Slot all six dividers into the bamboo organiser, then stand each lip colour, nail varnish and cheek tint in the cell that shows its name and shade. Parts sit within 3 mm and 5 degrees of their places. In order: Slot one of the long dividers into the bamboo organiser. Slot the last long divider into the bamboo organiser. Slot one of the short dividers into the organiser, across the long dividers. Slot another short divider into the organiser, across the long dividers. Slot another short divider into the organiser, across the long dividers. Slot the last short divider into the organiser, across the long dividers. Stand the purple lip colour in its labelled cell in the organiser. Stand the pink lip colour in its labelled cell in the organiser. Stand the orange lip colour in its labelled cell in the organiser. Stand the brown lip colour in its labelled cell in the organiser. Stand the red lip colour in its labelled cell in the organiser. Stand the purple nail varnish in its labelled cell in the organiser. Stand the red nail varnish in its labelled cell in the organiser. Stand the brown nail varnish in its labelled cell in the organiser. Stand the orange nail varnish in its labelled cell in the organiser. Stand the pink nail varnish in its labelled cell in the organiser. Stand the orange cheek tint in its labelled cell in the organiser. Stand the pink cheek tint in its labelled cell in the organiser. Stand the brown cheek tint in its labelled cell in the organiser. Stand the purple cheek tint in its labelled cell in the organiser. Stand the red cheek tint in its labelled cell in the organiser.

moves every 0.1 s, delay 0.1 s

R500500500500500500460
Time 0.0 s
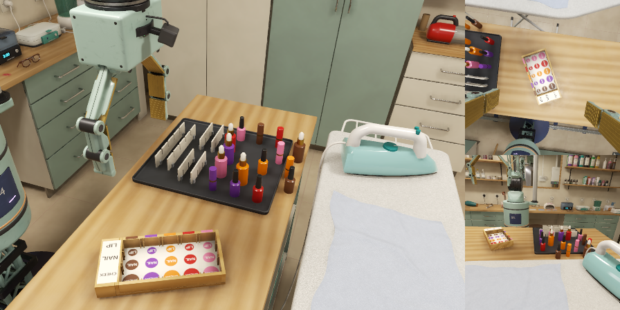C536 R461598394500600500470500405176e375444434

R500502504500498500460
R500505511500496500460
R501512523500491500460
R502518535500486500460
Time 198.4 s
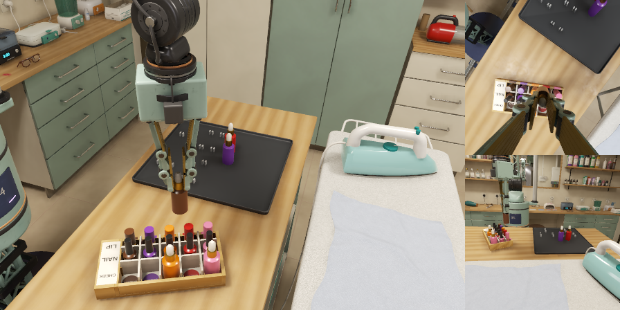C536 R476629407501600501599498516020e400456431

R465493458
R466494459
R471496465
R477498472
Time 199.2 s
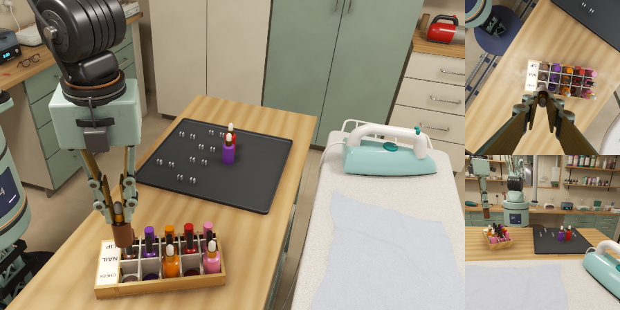C536 R453626382501600501599499515020e387452420

hold
R501499500
hold
hold
R501506499
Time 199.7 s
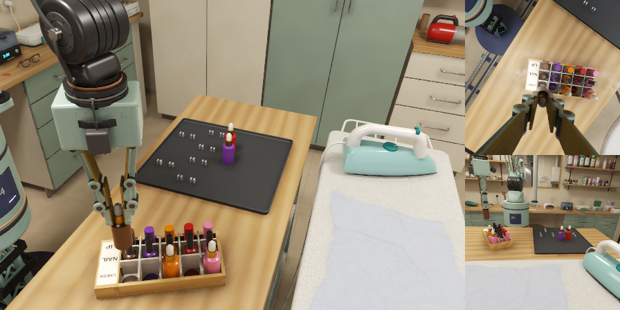C536 R453627382500600500599500516020e388452420

R501515499
R501528499
R500538500
R500541500
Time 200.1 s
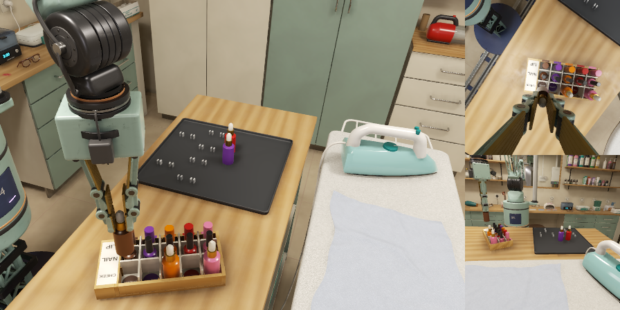C536 R453633381499600500599501516020e392455417

R500539501
R499533501
R500528500
R499522500
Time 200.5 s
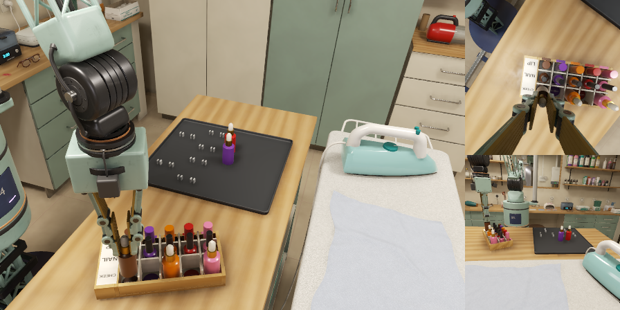C536 R454650381499600500599501515020e403463411

R500518500
R500511500
R500504500500500500510
R500500500500500500508
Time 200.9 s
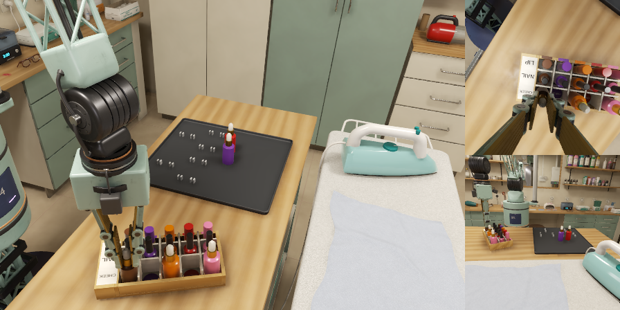C536 R453658381500600500599500515020e409467408

hold
hold
hold
hold
R500493500
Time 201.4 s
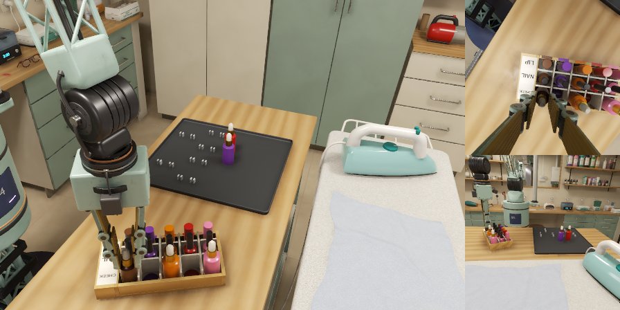C536 R453658381500600500599500515028e409467408

R500483500
R500468501
R502457504500502500504
R506454516500504500500
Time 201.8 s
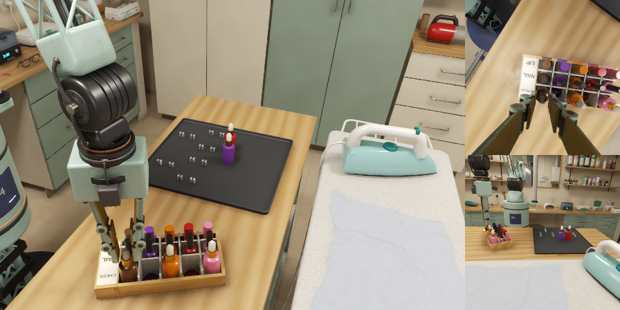C536 R454651381500600500599500515028e404463411

R512458529500506500500
R518469540500508501500
R521479547501509501500
R523490552501509501500
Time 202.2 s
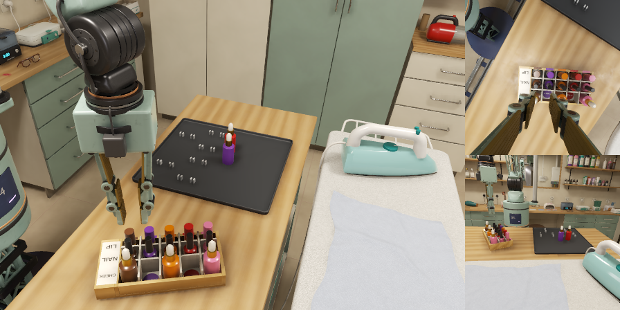C536 R458633392500600499600500507032e394454424

R523496554502510500500
R524501554502511500500
R524504553502511499500
R524507554502511499500
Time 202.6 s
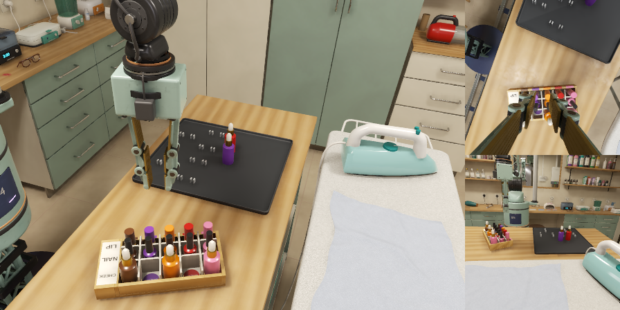C536 R468630414499600498600501492032e398453436

R523508554502512499500
R523509554502512499500
R523509554502512499500
R523509554502512499500
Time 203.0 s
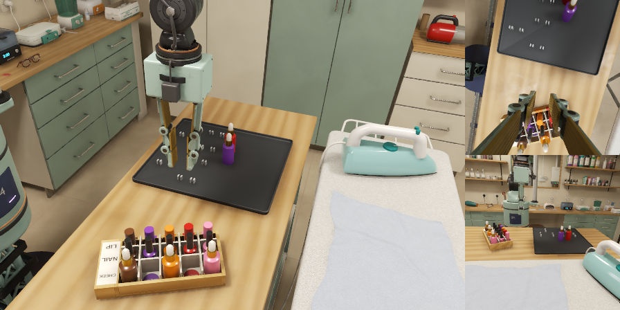C536 R478633436499600498597500476032e405456447

R523509553503512499500
R523510554503511499500
R524510554502511499500
R523510554502510499500
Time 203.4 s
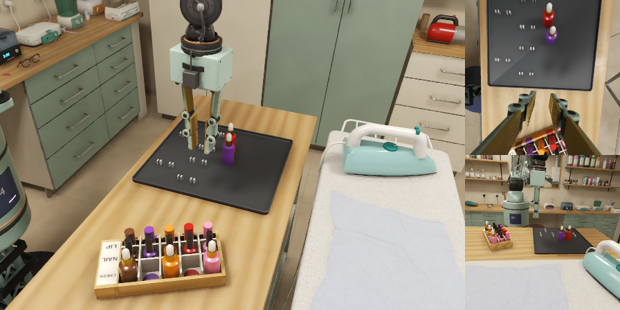C536 R488636458499600498591500459032e413461459

R523510553502510499500
R523511553502509499500
R523512552502507499500
R519511545502505499500
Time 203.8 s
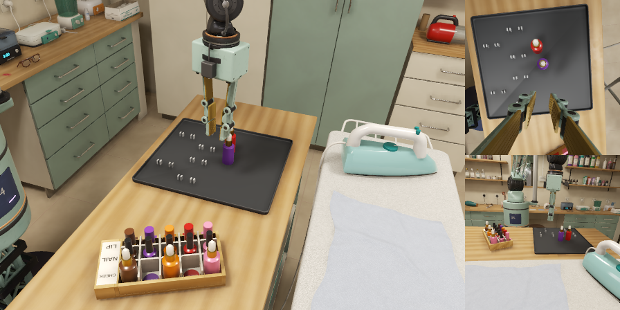C536 R498640480499600498584500446032e421467471

R515510535502504499500
R509510522
R505509511
R502506503
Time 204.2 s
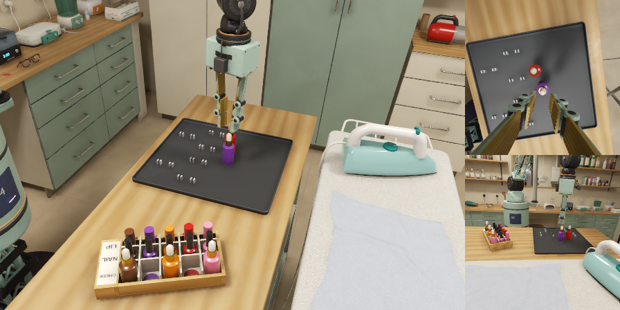C536 R504644495499600498581500442032e427473480

hold
hold
R499506500501501499500
R499514500
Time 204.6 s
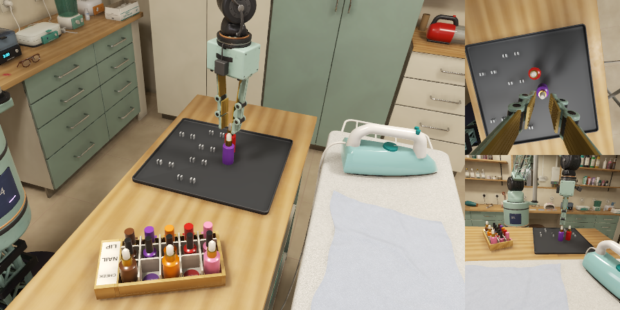C536 R505646496499600500581500442032e428473480

R500523500
R500527500
R500524500
R500517500
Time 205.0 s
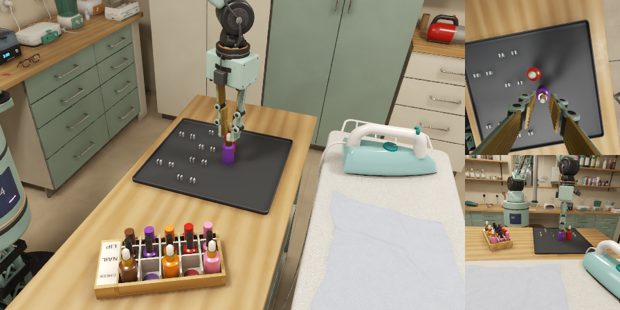C536 R504654496500600500581500441032e432478481

R500509500
R500504500
hold
hold
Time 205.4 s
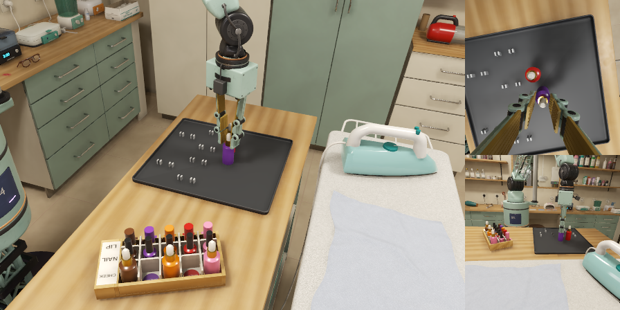C536 R504659496500600500581500441032e435480481

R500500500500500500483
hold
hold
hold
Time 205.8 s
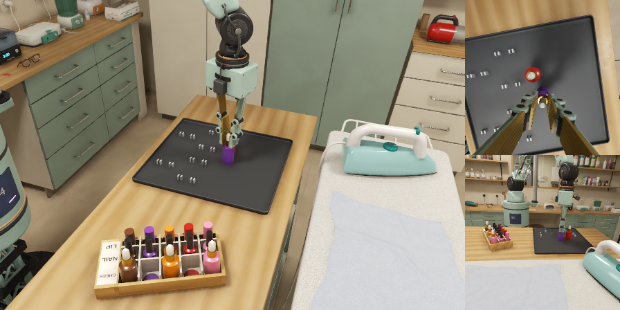C536 R505659496500600500581500441020e435480481

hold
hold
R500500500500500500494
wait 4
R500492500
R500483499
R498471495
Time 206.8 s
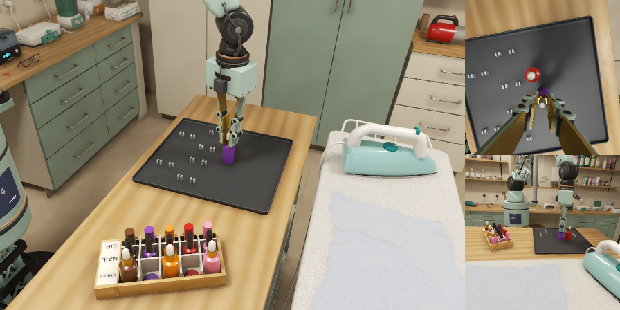C536 R505658496500600500581500441020e434480481

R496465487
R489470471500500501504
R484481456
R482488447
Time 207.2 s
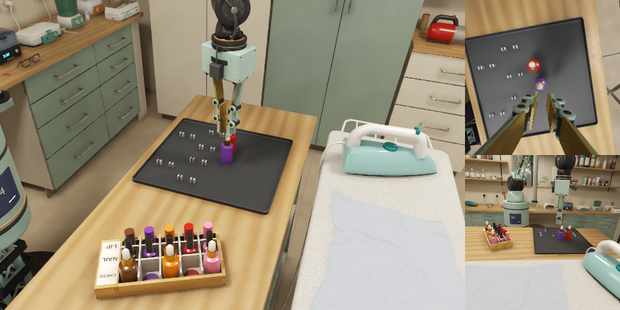C536 R501645488501600501581500441015e426471476

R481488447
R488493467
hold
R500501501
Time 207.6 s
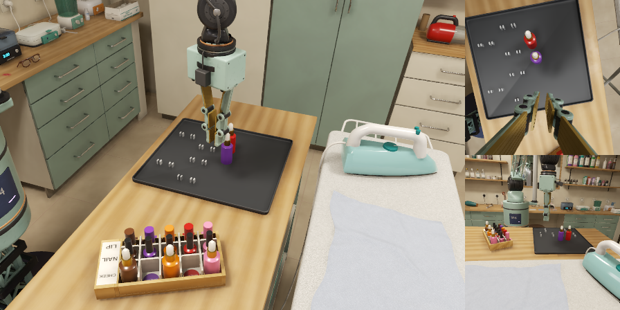C536 R495641470501600502581501441015e420465464

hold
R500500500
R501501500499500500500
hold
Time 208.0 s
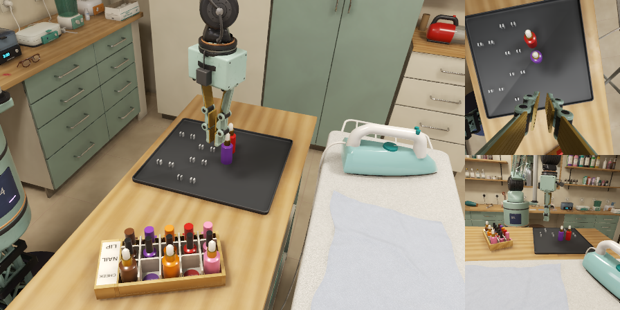C536 R495641470500600501581501441015e420466465

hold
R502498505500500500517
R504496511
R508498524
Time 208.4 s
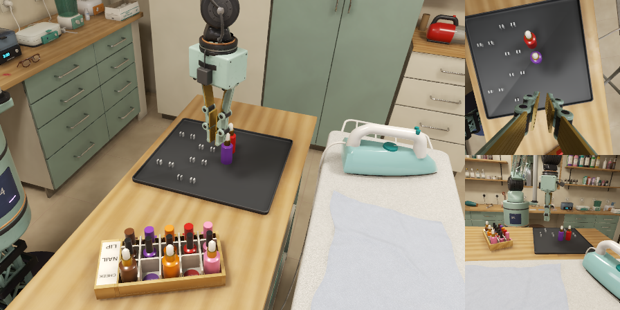C536 R496640472500600500581500441019e420466465

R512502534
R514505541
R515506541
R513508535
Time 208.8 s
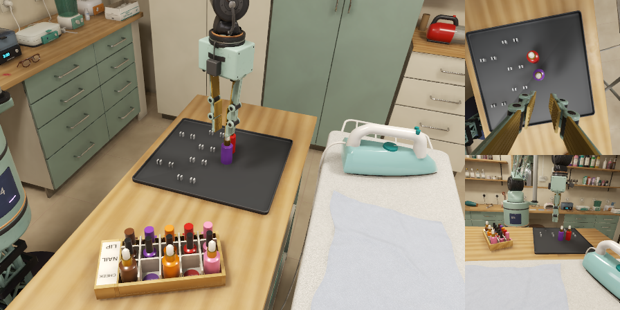C536 R501641486499600499581500441032e423468473

R509510527
R505509515
R502508506
hold
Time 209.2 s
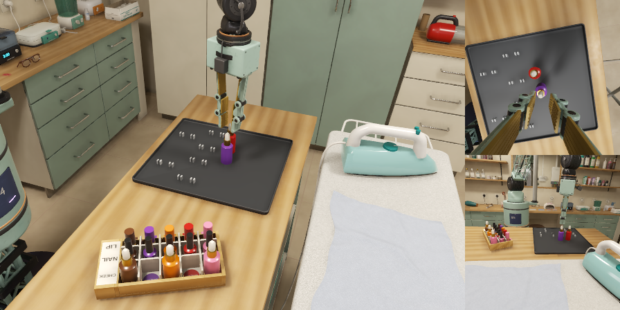C536 R504645496499600499581500441032e427473480

hold
hold
hold
R498506501
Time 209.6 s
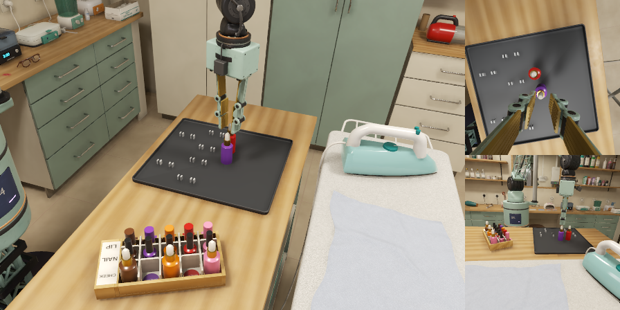C536 R505646496500600500581500441032e427473480

R496513502
R497523501
R499528500
R500525500
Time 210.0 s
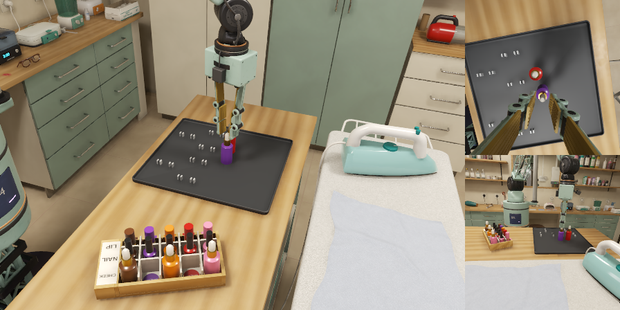C536 R503653496500600500581500441032e430476481

R500518500
R500508500
R500504500
hold
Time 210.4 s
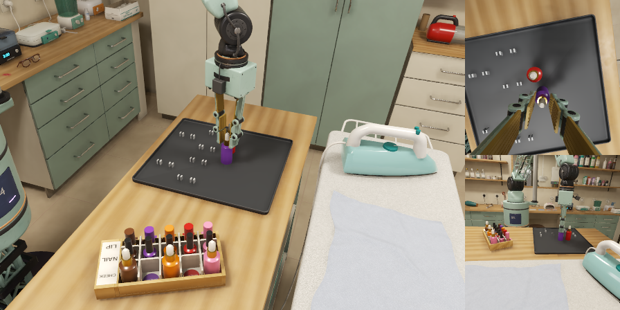C536 R504659496500600500581500441032e434480482

hold
R500500500500500500483
hold
hold
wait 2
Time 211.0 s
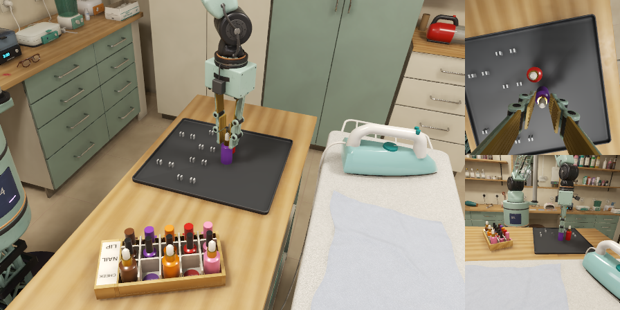C536 R504659496500600500581500441032e435480482

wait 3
R500500500500500500494
hold
hold
R500493500
R500485500
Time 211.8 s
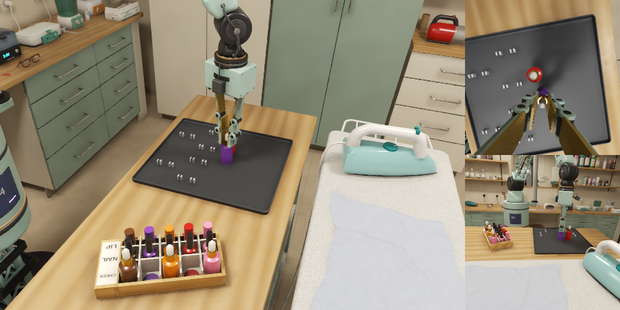C536 R504659496500600500581500441020e435480482

R499472498
R497465493
R491469476
R487481460
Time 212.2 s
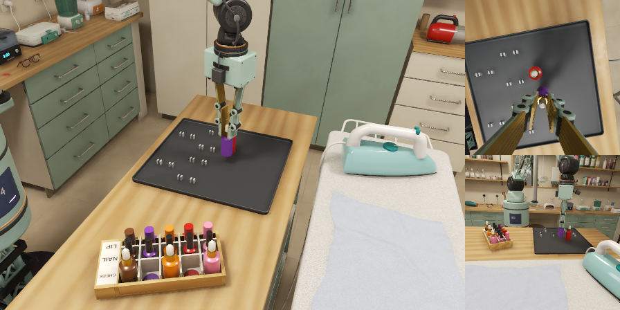C536 R503651496500600500581500441020e428474480

R484488450
R483488449
R483489450
R483490450
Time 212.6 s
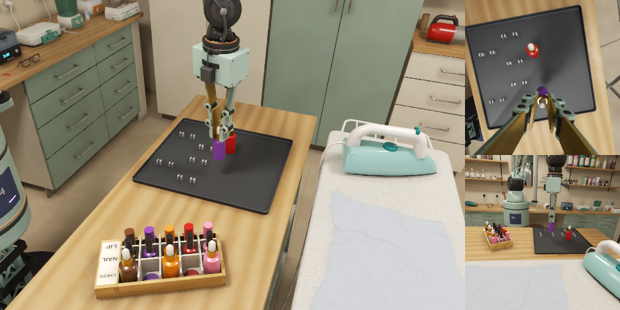C536 R497642476501600502581500441020e421467468

R483490450
R483490449
R483490450
R483490449
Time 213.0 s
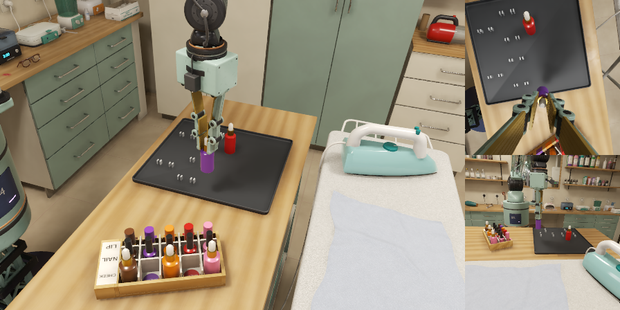C536 R490638458501600502581500441020e414462456

R483490450
R483491450
R483490449
R484491449
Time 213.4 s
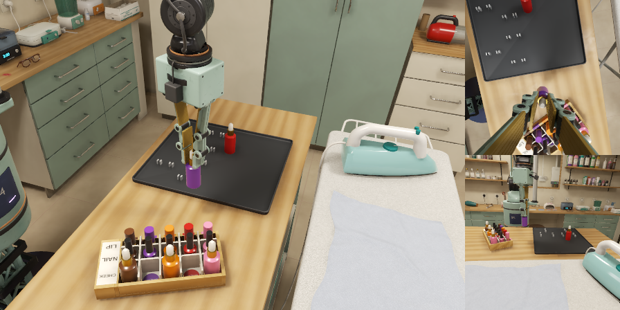C536 R482634434501600502581500441020e407458445

R483490450
R483490450
R483491449
R483492449
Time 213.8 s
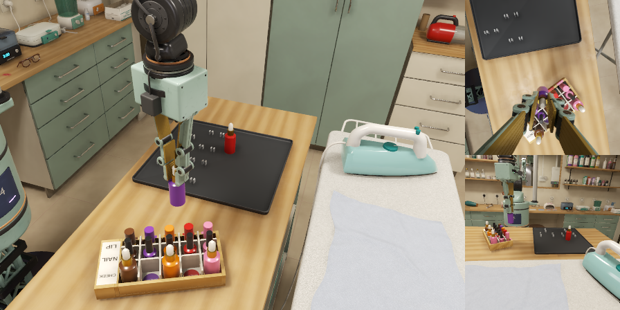C536 R474629413501600502581500441020e401455434

R483492450
R484493453
R487495459
R490497468
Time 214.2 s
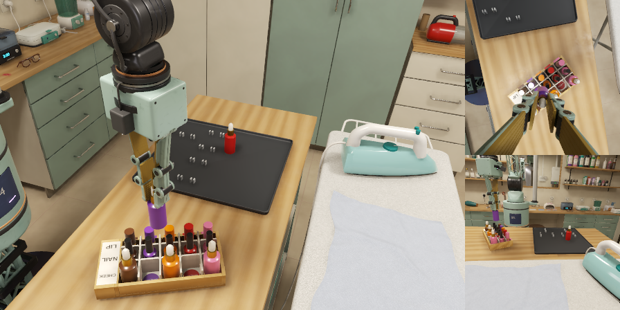C536 R467626393501600502581501441020e395454424

R494501480
R497505490
R500505497
hold
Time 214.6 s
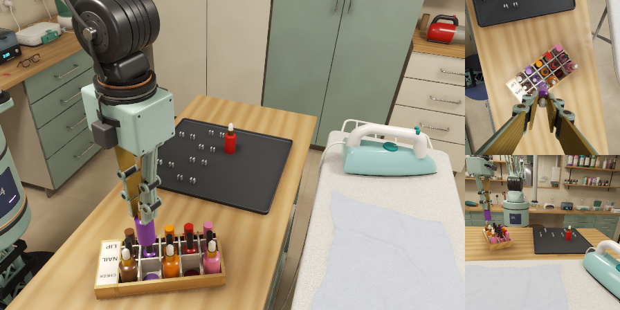C536 R464627383500600501581500441020e394455420

hold
hold
R499506500
R499514499
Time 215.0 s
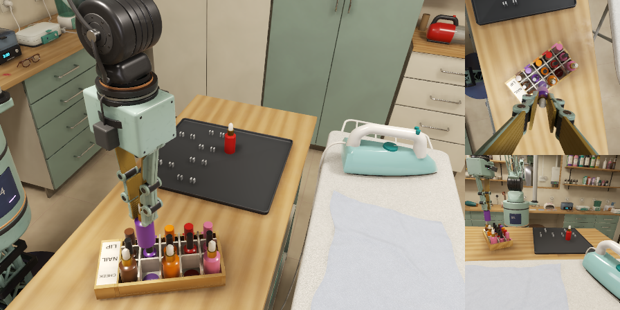C536 R464627383500600500581500441020e394455420

R500528499
R500538500
R501542500
R500539500
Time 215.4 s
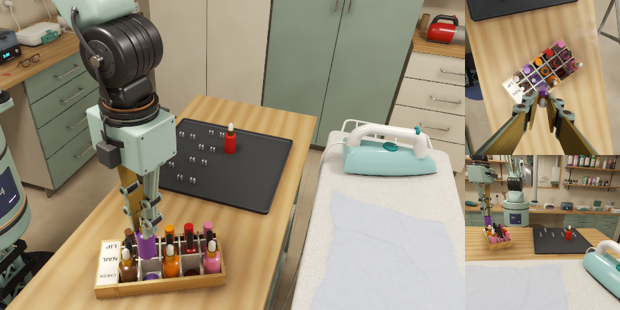C536 R464638383499600500581501441020e401459416

R499533500
R500528500
R500522500
R500518501
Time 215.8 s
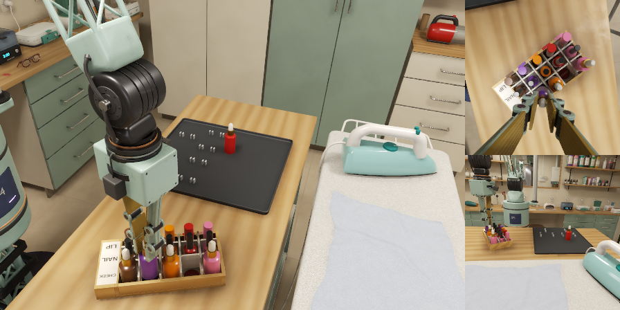C536 R464653383500600500581500441020e410467411

R500510500
R500504500500500500510
R499501500500500500508
hold
